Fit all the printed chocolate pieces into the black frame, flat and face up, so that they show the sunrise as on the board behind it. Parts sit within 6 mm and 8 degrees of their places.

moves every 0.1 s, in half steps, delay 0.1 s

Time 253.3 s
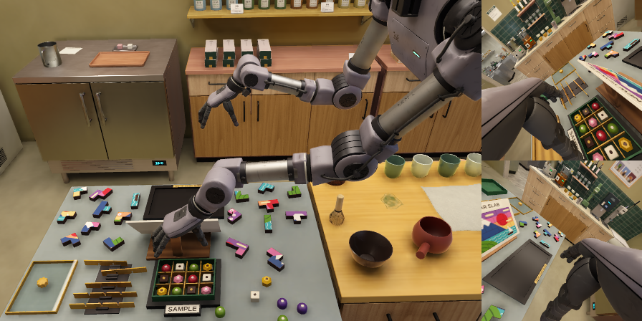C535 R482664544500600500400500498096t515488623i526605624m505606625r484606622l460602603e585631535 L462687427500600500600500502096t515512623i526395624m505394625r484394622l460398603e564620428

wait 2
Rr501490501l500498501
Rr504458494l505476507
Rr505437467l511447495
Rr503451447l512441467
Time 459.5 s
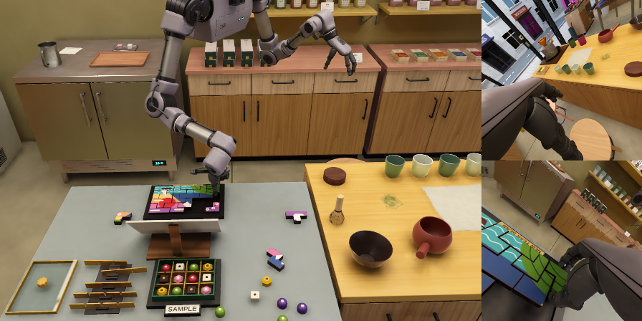C535 R476730538500600500498500600046t515516625i523576625m505576626r488543556l472540551e428657568 L609660655500600500418500557096t515512623i526395624m505394625r484394622l460398603e540660711

Rt500499500i500501500m500501500
hold
Rt499500500i500501500m500502500
Rt500499500i500502500m500502500
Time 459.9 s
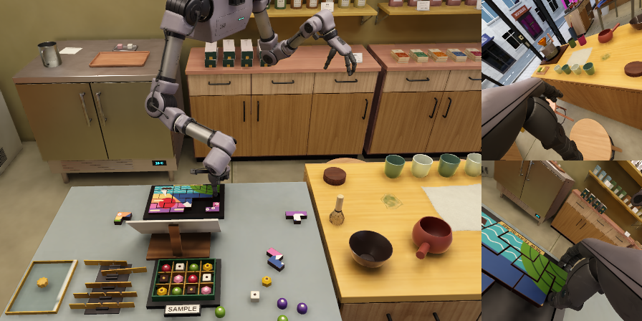C535 R476730538500600500498500600049t515514625i523578626m505578626r488543556l472540551e428657568 L609660655500600500418500557096t515512623i526395624m505394625r484394622l460398603e540660711

Rt500497500i500503500m500504500
Rm500503500
Rt500499500
hold
R500498500t500499500i500502500m500501500
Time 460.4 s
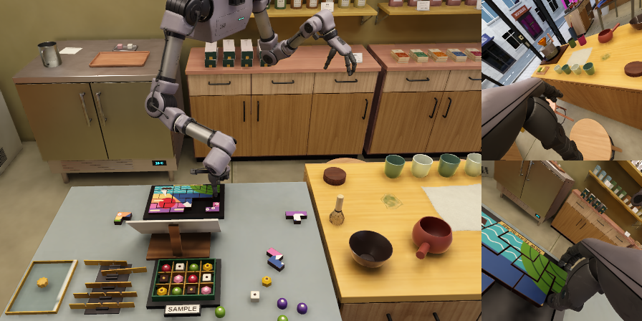C535 R476730538500600500498500600054t515512625i524580626m505581626r488543556l472540551e428657568 L609660655500600500418500557096t515512623i526395624m505394625r484394622l460398603e540660711

R500490500
R500480500500504500500r500499503l500499503
R496474498500516500500r500499505l500499504
R489476496500534500500t500501500r500499505l500499504
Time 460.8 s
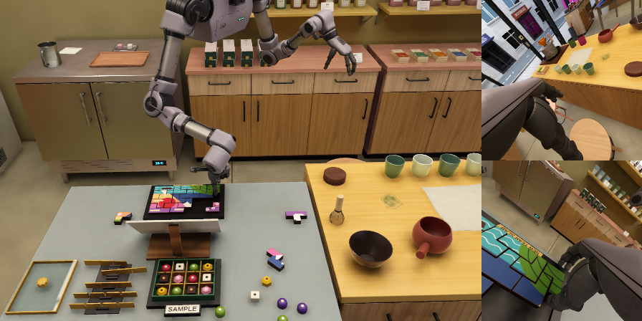C535 R476727538500600500502500600056t515511625i524582626m505582626r488542558l473539554e425655566 L609659655500600500418500557096t515512623i526395624m505394625r484394622l460398603e540660711

R484486492500554500500r500499505l500499504
R480494490500572500500r500499505l500499504
R477498490500580500500r500499504l500499503
R476500491502580499500
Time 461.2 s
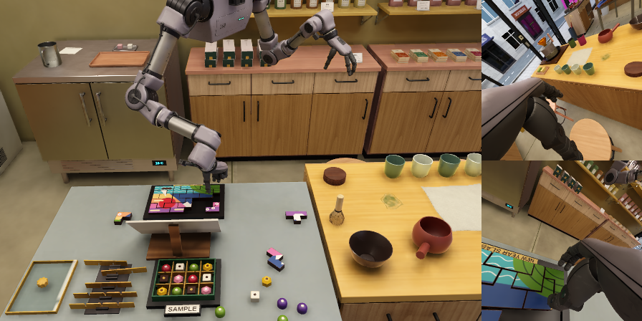C535 R472725536499600500546501589055t515512625i524582626m505582626r489541565l473538558e409645561 L609660655500600500418500557096t515512623i526395624m505394625r484394622l460398603e540660712

R477500490500582497500r500499501l500500501
R476500488499582498500
R477500490499584498500
R477502490499582498500
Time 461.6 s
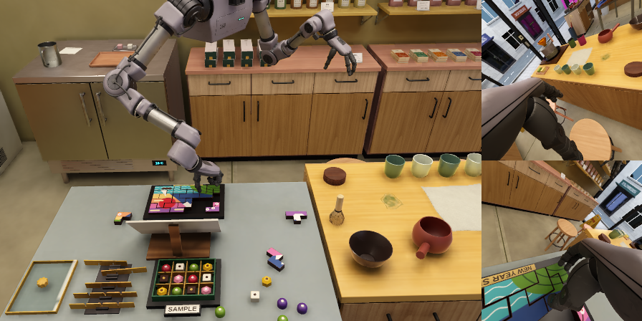C535 R468725534499600500587501550055t515512625i524582626m505582626r489540566l473538559e395630558 L609660655500600500418500557096t515512623i526395624m505394625r484394622l460398603e540660712

R477502490499582498500
R477502490499582498500
R477500490499580498500
R478500491499580498500
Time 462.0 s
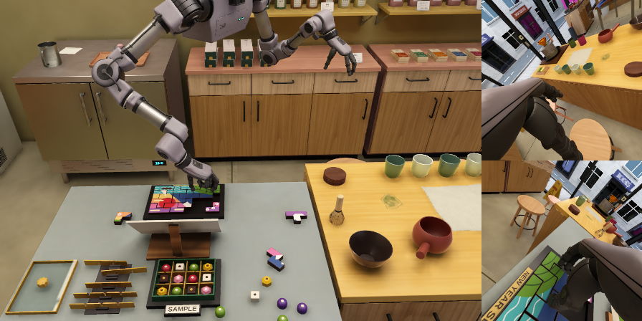C535 R463725531499600501600501495055t515512625i524582626m505582626r489540566l473538559e387625565 L609660655500600500418500557096t515512623i526395624m505394625r484394622l460398603e540660712

R481500492499576498500
R481500492499576498500
R478502491497576500500
R478502491497576500500
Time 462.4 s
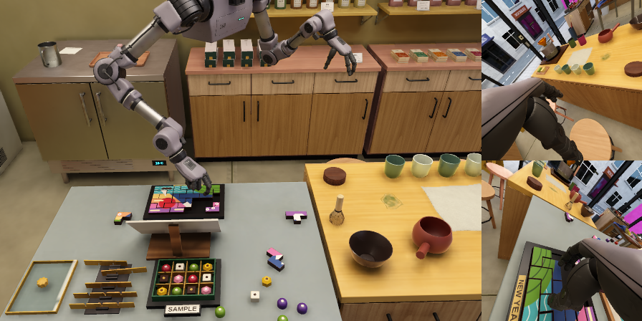C535 R459725530500600501584500445055t515512625i524582626m505582626r489540566l473538559e385630581 L609660655500600500418500557096t515512623i526395624m505394625r484394622l460398603e540660712

R478502491498580501500
R480502490498580501500
R479500489497582500500
R477500490497582500500
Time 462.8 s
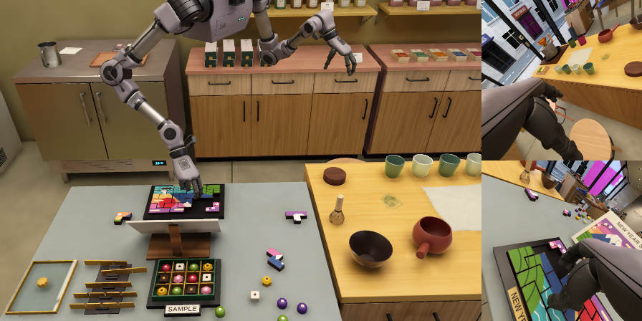C535 R455725528500600500541500409055t515512625i524582626m505582626r489540566l473538559e387636591 L609660655500600500418500557096t515512623i526395624m505394625r484394622l460398603e540660711

R478500491498580501500
R480502490500582500500
R483502491500570500500
R485500494501552502500
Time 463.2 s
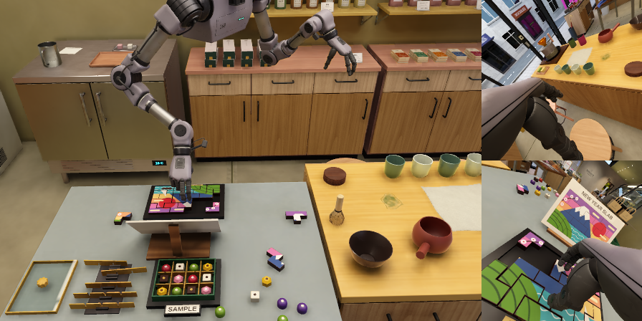C535 R451725526501600500488500401055t515512625i524582626m505582626r489540566l473538559e394643597 L609660655500600500418500557096t515512623i526395624m505394625r484394622l460398603e540660711

R490500497501530502500
hold
hold
hold
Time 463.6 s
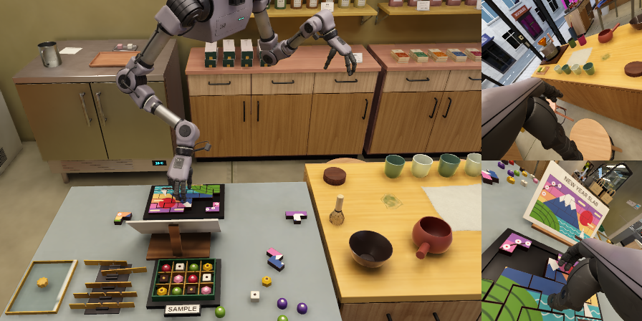C535 R449725525500600500475500403055t515512625i524582626m505582626r489540566l473538559e397645597 L609660655500600500418500557096t515512623i526395624m505394625r484394622l460398603e540660711

B501499498
B504496488
B509489471
B515482453
B518478441
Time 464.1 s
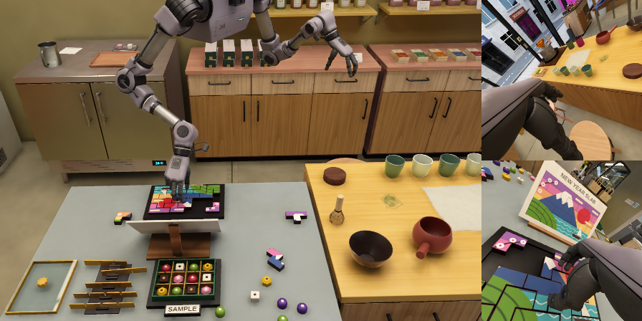C535 R443725524500600500470500405055t515512625i524582626m505582626r489540566l473538559e393645598 L609660645500600501421500561096t515512623i526395624m505394625r484394622l460398603e545660702

B519477438
B517479444
B514484457
B507492477
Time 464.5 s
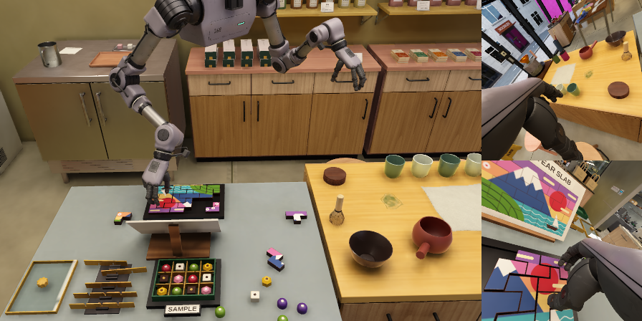C535 R423725519501600500454500411055t515512625i524582626m505582626r489540566l473538559e387645601 L607660611500600501432500574096t515512623i526395624m505394625r484394622l460398603e553660679

hold
hold
hold
hold
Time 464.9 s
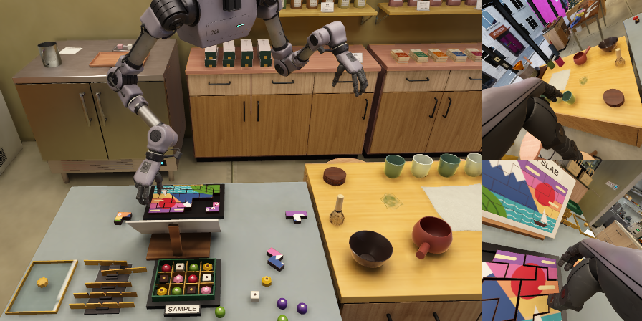C535 R420725519500600500452500412055t515512625i524582626m505582626r489540566l473538559e387645602 L606660606500600501434500575096t515512623i526395624m505394625r484394622l460398603e554660677

hold
hold
R487500493500516500500
R472500483500536500500
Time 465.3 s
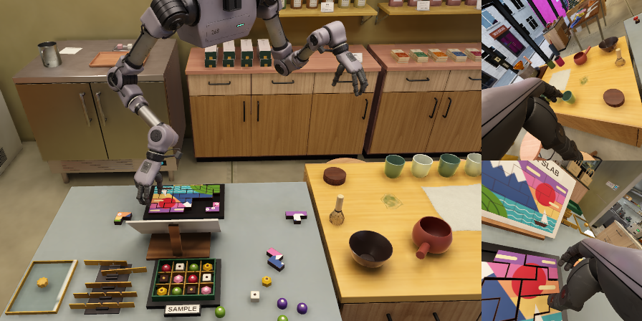C535 R420725519500600500451500413055t515512625i524582626m505582626r489540566l473538559e387646601 L606660606500600500434500575096t515512623i526395624m505394625r484394622l460398603e554660678

R457500473501556502500
R447500467501572502500
R439498463500582500500
R438498462500582500500
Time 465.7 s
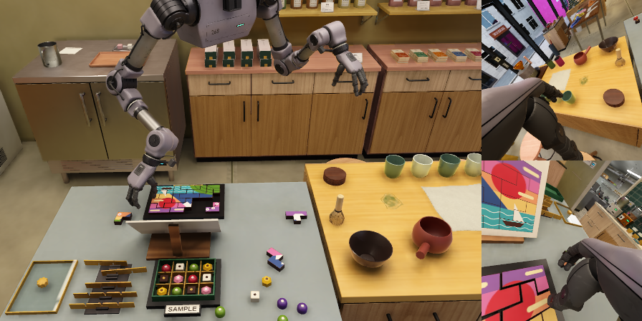C535 R411725513501600500420501440055t515512625i524582626m505582626r489540566l473538559e387647590 L606660606500600500434500575096t515512623i526395624m505394625r484394622l460398603e554660677

R435500461501584502500
R438500462501580502500
R451506469501566502500
R467514483501544502500
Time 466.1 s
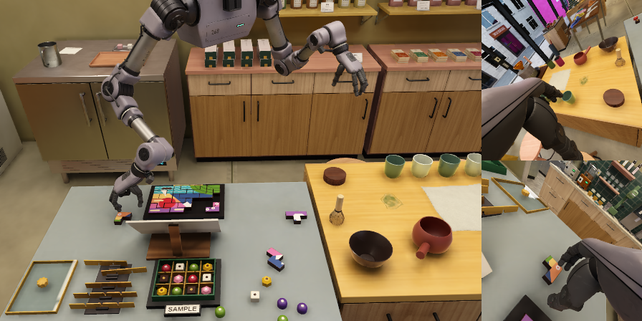C535 R399725505501600500400501492055t515512625i524582626m505582626r489540566l473538559e388646574 L606660606500600500434500575096t515512623i526395624m505394625r484394622l460398603e554660677

R485514494501522502500
hold
hold
hold
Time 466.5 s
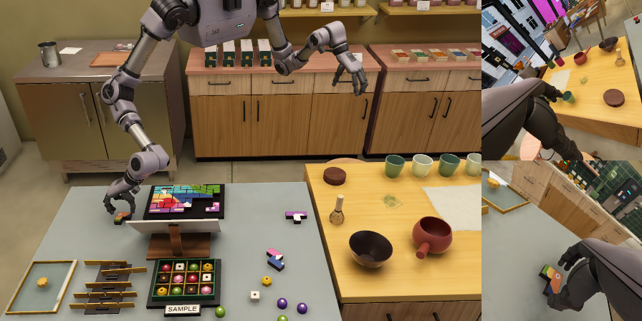C535 R396727504500600500400500507055t515512625i524582626m505582626r489540566l473538559e390647571 L606660606500600500434500575096t515512623i526395624m505394625r484394622l460398603e554660677

hold
R499506498
R500514497
R502520499
R500520500
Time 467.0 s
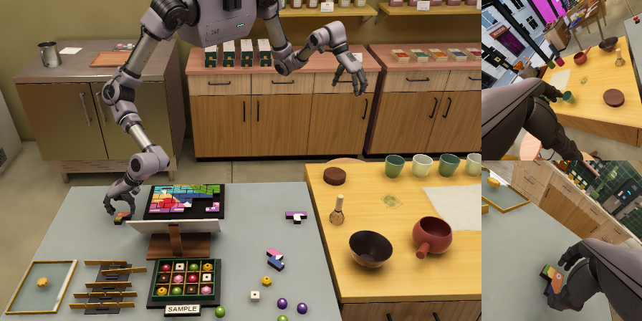C535 R396729504500600500400500507055t515512625i524582626m505582626r489540566l473538559e392649572 L606660606500600500434500575096t515512623i526395624m505394625r484394622l460398603e554660677

R500518500
R500512500
R500506500
hold
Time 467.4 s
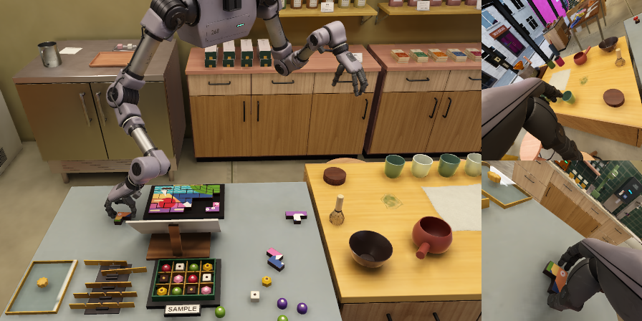C535 R396732504500600500400500507055t515512625i524582626m505582626r489540566l473538559e394650572 L606660606500600500434500575096t515512623i526395624m505394625r484394622l460398603e554660677

hold
hold
Rt500501500i500498500m500498500
Rt500504500i500495500m500495500
Rm500495500
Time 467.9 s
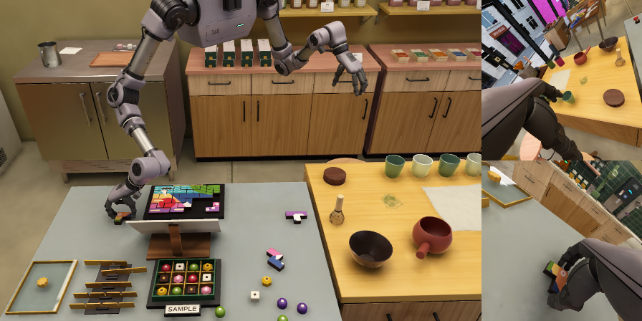C535 R396732504500600500400500507052t515513625i523580626m505580626r489540566l473538559e394650572 L606660606500600500434500575096t515512623i526395624m505394625r484394622l460398603e554660677

Rt500504500i500495500m500495500
Rt500504500i500495500m500495500
Rt500500499i500499500m500499500
Rt501505499i500499499m500498499
Rt501510499i500497500m500497499r500500497l500500497
